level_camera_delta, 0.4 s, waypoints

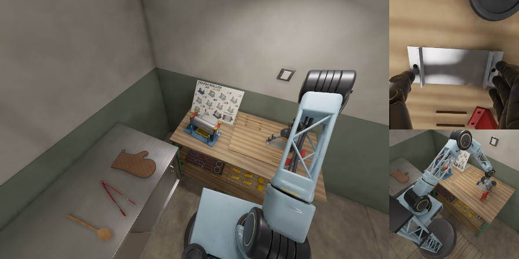R 687 865 546, 1 100 2, 92 0 -39, 149, tips 0 -87 176, 30 85 178, 0 85 178, -30 85 178. Base. Head 17 52. Camera 1767, 1 79 62, 100 -1 0

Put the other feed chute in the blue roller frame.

R501505501500500500495t500504500i500498500m500497500r500498500 E500500
